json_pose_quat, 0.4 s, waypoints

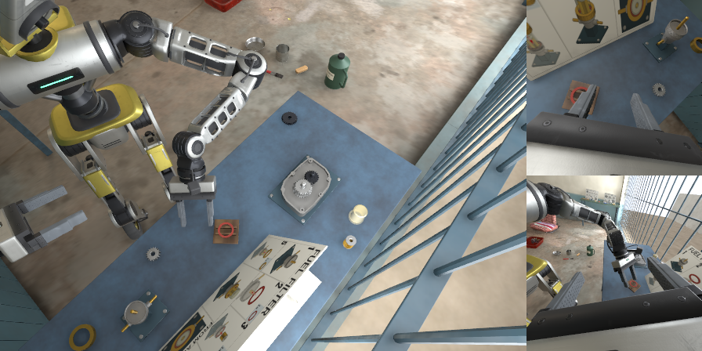R 428 -56 316, -23 94 -25, 87 31 38, 110. L 491 150 95, 58 -29 -76, -45 -89 0, 60. Base. Camera 821 162 905, -40 23 -89, 48 88 1
{"right": {"position": [0.428, -0.056, 0.316], "rotation": [0.396, -0.352, -0.706, -0.469], "gripper": 0.110}, "left": {"position": [0.491, 0.150, 0.095], "rotation": [0.080, 0.913, -0.217, 0.338], "gripper": 0.060}, "base": [0.000, 0.000, 0.000]}

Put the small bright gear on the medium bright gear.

{"left": {"position": [0.478, 0.019, 0.074], "rotation": [0.063, 0.924, -0.172, 0.335]}}
